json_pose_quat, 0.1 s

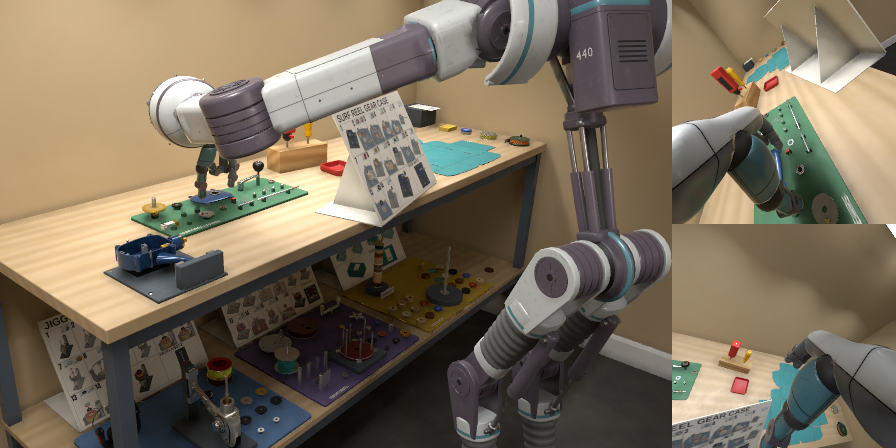R 597 68 567, 0 0 -100, 100 0 0, 119, tips 21 -14 152, 30 130 154, 6 130 155. L 582 576 72, 2 -1 -100, -49 87 -2, 55, tips 22 -5 153, 21 -106 154, 8 -55 93. Base. Camera -923 989 584, 83 -42 -37, -44 -90 3
{"right": {"position": [0.597, 0.068, 0.567], "rotation": [0.001, 0.708, 0.706, 0.001], "gripper": 0.119, "thumb": [0.021, -0.014, 0.152], "index": [0.030, 0.130, 0.154], "middle": [0.006, 0.130, 0.155]}, "left": {"position": [0.582, 0.576, 0.072], "rotation": [0.007, -0.253, 0.967, -0.007], "gripper": 0.055, "thumb": [0.022, -0.005, 0.153], "index": [0.021, -0.106, 0.154], "middle": [0.008, -0.055, 0.093]}, "base": [0.000, 0.000, 0.000]}

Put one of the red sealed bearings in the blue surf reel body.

{"left": {"position": [0.587, 0.574, 0.058], "rotation": [0.003, -0.181, 0.983, -0.011], "gripper": 0.042, "thumb": [0.022, -0.015, 0.148], "index": [0.023, -0.096, 0.140]}}
